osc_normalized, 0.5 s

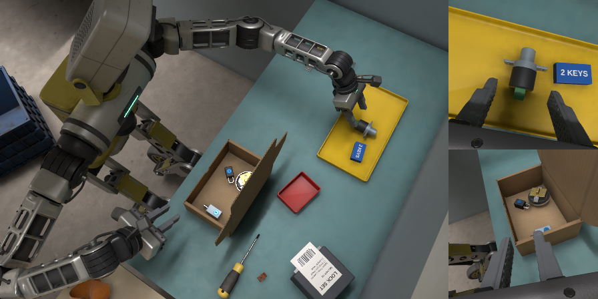R 335 -213 199, 26 77 -59, 95 -31 0, 26. L 694 325 73, 54 -8 -84, -14 -99 0, 62. Base. Camera 577 -351 1099, -19 36 -91, 91 41 -3

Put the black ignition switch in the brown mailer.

[0.000, 0.000, 0.000, 0.000, 0.000, 0.000, 0.53, 0.145, -0.024, -0.271, 0.000, 0.000, 0.000, -0.13, 0.000, 0.000, 0.000]
